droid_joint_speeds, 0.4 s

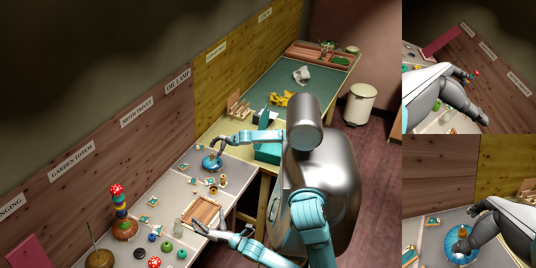R joints -15 45 6 100 11 -41 98, 441 -504 123, 55 26 -79, 44 -90 1, 81, tips 16 -2 124, 23 93 126, 6 95 125. L joints -23 14 -14 128 27 -6 71, 386 102 296, 51 -86 7, -86 -51 0, 96, tips 15 12 123, 21 -106 124, 4 -106 125. Torso joints 410. Base. Camera 237 1050 1458, 14 -78 -61, -99 -17 -1

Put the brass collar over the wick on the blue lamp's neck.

[-0.13, 0.46, -0.25, 0.30, 0.21, 0.13, -0.43, 0.25, 0.000, 0.011, 0.000, 0.000, 0.001, 0.000, 0.000, 0.001, 0.000, 0.00, 0.00, 0.00, 0.00, 0.00, 0.00, 0.00, 0.00, 0.000, 0.000, 0.000, 0.000, 0.000, 0.000, 0.000, 0.000, 0.000, 0.000, 0.000, 0.000, 0.000]
